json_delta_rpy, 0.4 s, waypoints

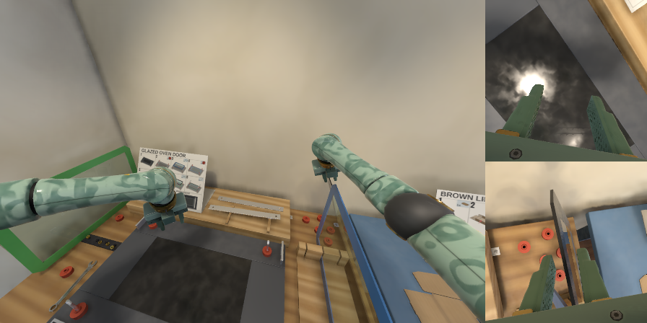R 687 -369 314, 30 -43 -85, -22 -90 37, 26. L 501 240 262, 22 12 -97, 47 -88 0, 50. Base. Head 0 30. Camera 130 0 718, 87 0 -50, 0 -100 0

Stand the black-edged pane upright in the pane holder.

{"right": {"position": {"x": 0.2, "y": -7.1, "z": -16.6}, "rotation": {"roll": 0.0, "pitch": 0.0, "yaw": 0.1}}, "left": {"position": {"x": -0.1, "y": -0.1, "z": 0.1}}, "base": {"forward": 0.0, "left": -0.1, "turn_left": 0.0}}
